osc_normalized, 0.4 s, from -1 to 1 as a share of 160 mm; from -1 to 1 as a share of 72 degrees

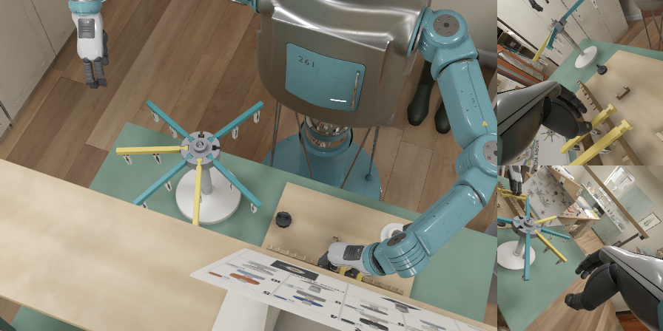R 426 -420 333, 0 0 -100, 94 34 0, 44, tips 15 17 124, 22 76 125, 4 76 125. L 579 201 107, 5 0 -100, -3 100 -1, 19, tips 15 -30 125, 21 -64 126, 4 -64 125. Base. Camera 1098 232 1400, -46 -21 -86, -38 92 -2

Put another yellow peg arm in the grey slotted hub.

[0.000, 0.000, 0.000, 0.000, 0.000, 0.000, 0.09, 0.000, 0.000, 0.000, 0.000, 0.000, 0.000, 0.000, 0.000, 0.000, 0.008, 0.009, -0.069, 0.000, 0.000, 0.000, 0.60, 0.000, 0.000, 0.000, 0.000, 0.000, 0.000, 0.000, 0.000, 0.000, 0.000, 0.000, 0.000]
